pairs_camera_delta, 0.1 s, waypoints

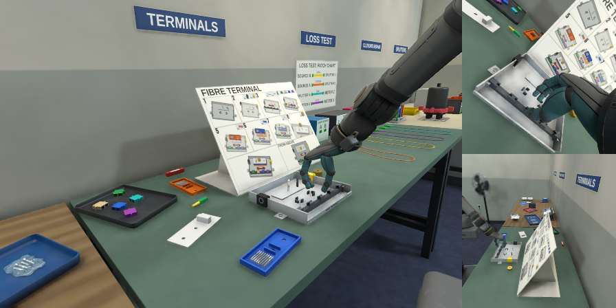R 199 73 606, 3 97 24, -65 -17 74, 24, tips 13 21 104, 20 58 105, 5 57 105. Base. Camera 292, -5 -96 -27

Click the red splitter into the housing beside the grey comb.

position x=-64 y=-6 z=-14 rotation rx=+1.8 ry=+18.6 rz=+4.1 grip=+1 thumb thumb_x=+0 thumb_y=+1 thumb_z=+0 index index_x=+0 index_y=+0 index_z=+0 middle middle_x=+0 middle_y=-1 middle_z=+0 | base forward=+0 left=+0 turn_left=+0.0
